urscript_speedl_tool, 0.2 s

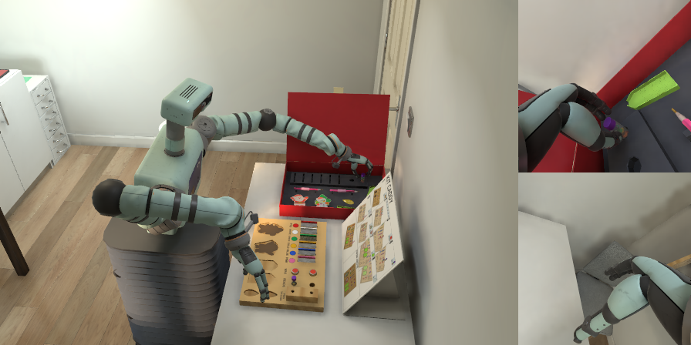R -49 966 830, 0 100 0, 53 0 -85, 81, tips 13 -10 103, 18 89 104, 3 90 105. L 388 1216 1620, 26 97 -1, -97 26 3, 30, tips 13 -18 104, 17 -61 106, 3 -60 105. Base. Camera 1266, -2 59 81, 100 4 0

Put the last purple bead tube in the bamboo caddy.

speedl(in_tool([0.000, 0.000, 0.000, 0.00, 0.00, 0.00]), a=5) # right
rq_move(0) # right
set_thumb([0.000, 0.000, 0.000]) # right
set_index([0.000, 0.000, 0.000]) # right
set_middle([0.000, 0.000, 0.000]) # right
speedl(in_tool([0.001, 0.001, 0.005, 0.00, 0.00, 0.00]), a=5) # left
rq_move(162) # left
set_thumb([0.000, 0.000, 0.000]) # left
set_index([0.000, 0.000, 0.000]) # left
set_middle([0.000, 0.000, 0.000]) # left
set_base([0.000, 0.000, 0.00])
